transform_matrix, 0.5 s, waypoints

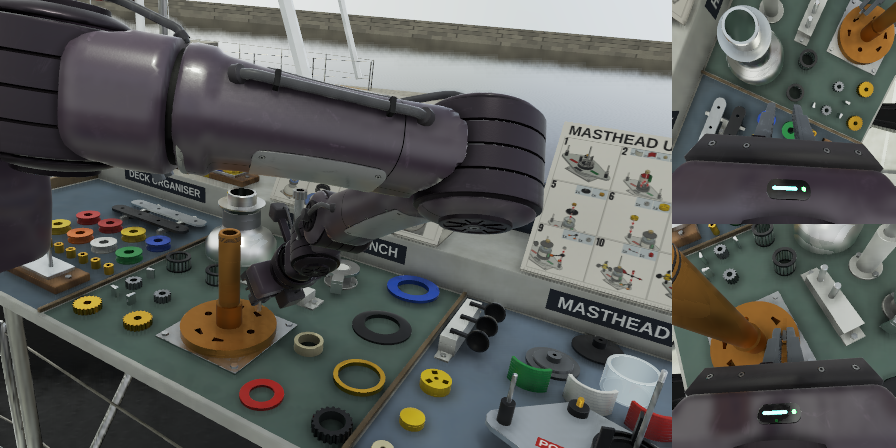R 479 -94 54, 27 64 -72, 92 -38 0, 7. L 565 215 184, 14 -39 -91, -94 -34 0, 25. Base. Camera -148 -561 501, 82 44 -37, 50 -86 8
right matrix: 0.273 0.925 0.266 0.479 0.667 -0.381 0.640 -0.094 0.693 0.003 -0.721 0.054; gripper: 0.007
left matrix: 0.308 -0.941 0.141 0.565 -0.855 -0.339 -0.392 0.215 0.417 0.000 -0.909 0.184; gripper: 0.025
base: 0.000 0.000 0.000

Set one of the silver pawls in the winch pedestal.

right matrix: 0.258 0.933 0.250 0.478 0.674 -0.359 0.646 -0.093 0.693 0.001 -0.721 0.044; gripper: 0.000
left matrix: 0.308 -0.941 0.142 0.565 -0.854 -0.339 -0.394 0.215 0.419 0.001 -0.908 0.185
